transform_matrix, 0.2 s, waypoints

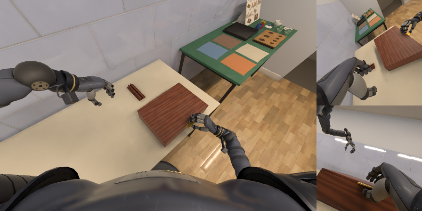R 387 -195 95, 27 88 -40, 35 30 89, 28, tips 15 25 124, 21 68 125, 4 69 125, -13 69 122, -27 71 109. L 406 230 313, 0 0 -100, -77 64 0, 45, tips 14 -17 124, 21 -77 125, 4 -77 125, -12 -78 122, -27 -80 109. Base. Head 0 57. Camera 120 0 707, 54 0 -84, 0 -100 0
right matrix: -0.898 0.350 0.267 0.387 0.377 0.298 0.877 -0.195 0.228 0.888 -0.399 0.095; gripper: 0.028; thumb: 0.015 0.025 0.124; index: 0.021 0.068 0.125; middle: 0.004 0.069 0.125; ring: -0.013 0.069 0.122; little: -0.027 0.071 0.109
left matrix: -0.641 -0.767 -0.001 0.406 -0.767 0.641 0.001 0.230 0.000 0.001 -1.000 0.313; gripper: 0.045; thumb: 0.014 -0.017 0.124; index: 0.021 -0.077 0.125; middle: 0.004 -0.077 0.125; ring: -0.012 -0.078 0.122; little: -0.027 -0.080 0.109
base: 0.000 0.000 0.000
head: -0.001 0.999

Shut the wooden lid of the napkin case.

right matrix: -0.898 0.350 0.267 0.384 0.377 0.298 0.877 -0.198 0.228 0.888 -0.399 0.095; gripper: 0.035; thumb: 0.015 0.021 0.124; index: 0.021 0.072 0.125; middle: 0.004 0.073 0.125; ring: -0.013 0.073 0.122; little: -0.027 0.075 0.109
left thumb: 0.015 -0.017 0.124; index: 0.021 -0.076 0.125; middle: 0.004 -0.076 0.125; little: -0.027 -0.079 0.109
